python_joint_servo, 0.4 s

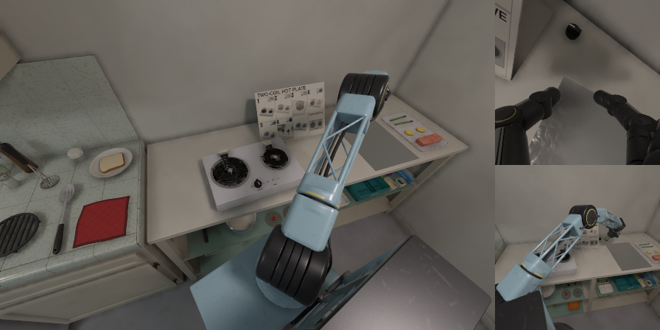R joints 62 63 -13 55 49 46 -18, 536 -887 117, 50 -23 -83, 12 -94 33, 46, tips 0 -36 175, 30 124 157, 0 33 178, -30 125 157. Torso joints 554. Camera 5 160 841, 54 -36 -76, -55 -83 0
arm.servo_j([1.083, 1.102, -0.227, 0.968, 0.861, 0.798, -0.322])
arm.gripper.move(0.046)
arm.move_thumb(0.000, -0.036, 0.175)
arm.move_index(0.030, 0.124, 0.157)
arm.move_middle(0.000, 0.033, 0.178)
arm.move_ring(-0.030, 0.125, 0.157)
torso.move(0.554)

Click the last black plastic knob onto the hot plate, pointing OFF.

arm.servo_j([1.211, 1.273, -0.047, 0.784, 1.070, 0.890, -0.193])
arm.move_index(0.030, 0.124, 0.158)
